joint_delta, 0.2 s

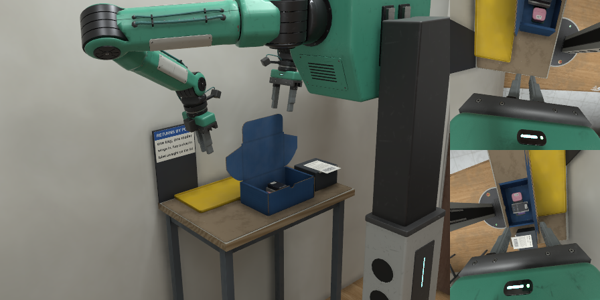R joints 91 35 -110 127 78 -62 4, 405 -62 319, -1 21 -98, 100 1 -1, 64. L joints 93 65 -127 129 73 -51 -25, 393 267 249, 1 -22 -98, -100 0 -1, 18. Torso joints 922. Base. Camera -747 1044 699, 76 -57 -32, -61 -79 -4

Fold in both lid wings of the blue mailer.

R495577473482505522402500 L455439550481488489553500 T502 B500500500
